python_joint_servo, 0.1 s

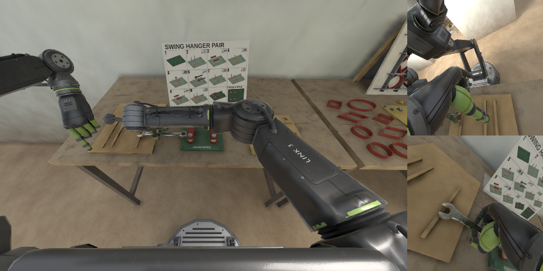R joints 85 -16 -92 73 48 -90 93, 477 187 20, 1 -1 -100, 100 -6 2, 4, tips 17 32 107, 18 60 109, 6 43 70, -10 40 63, -21 40 57. L joints 117 56 -126 74 130 -111 -141, 406 401 97, 1 0 -100, 91 41 1, 71, tips 16 12 123, 15 -105 124, 6 -44 74, -10 -40 66, -21 -39 60. Torso joints 328. Base. Head 0 50. Camera 100 3 463, 64 0 -77, 0 -100 0
right.servo_j([1.486, -0.274, -1.614, 1.267, 0.836, -1.563, 1.617])
right.gripper.move(0.004)
right.move_thumb(0.017, 0.032, 0.107)
right.move_index(0.018, 0.060, 0.109)
right.move_middle(0.006, 0.043, 0.070)
right.move_ring(-0.010, 0.040, 0.063)
right.move_little(-0.021, 0.040, 0.057)
left.servo_j([2.037, 0.975, -2.196, 1.300, 2.276, -1.930, -2.455])
left.gripper.move(0.071)
left.move_thumb(0.016, 0.012, 0.123)
left.move_index(0.015, -0.105, 0.124)
left.move_middle(0.006, -0.044, 0.074)
left.move_ring(-0.010, -0.040, 0.066)
left.move_little(-0.021, -0.039, 0.060)
torso.move(0.328)
base.move(0.000, 0.000, 0.000)
head.move(-0.001, 0.871)

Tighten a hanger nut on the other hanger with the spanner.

right.servo_j([1.459, -0.269, -1.634, 1.262, 0.815, -1.524, 1.597])
right.gripper.move(0.000)
right.move_thumb(0.017, 0.036, 0.105)
right.move_index(0.019, 0.055, 0.106)
right.move_middle(0.006, 0.043, 0.071)
left.gripper.move(0.072)
left.move_middle(0.006, -0.043, 0.074)
left.move_little(-0.022, -0.039, 0.060)
